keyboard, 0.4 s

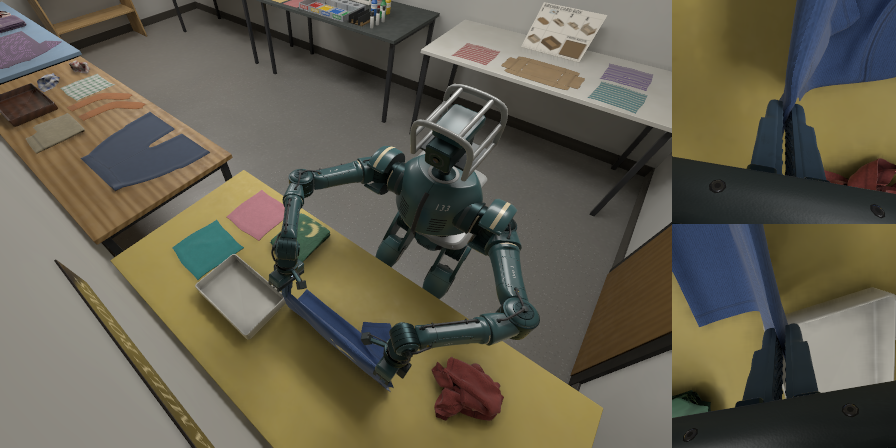R -182 971 480, -13 98 -17, -64 -21 -74, 5. L 121 976 223, -14 98 -16, 63 21 75, 5. Base. Camera 1125, -1 78 62, 100 2 0

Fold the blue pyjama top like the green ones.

R> d17 f4 w20 k1 j2 z2 L> d18 f4 w20 k2 j2 z2
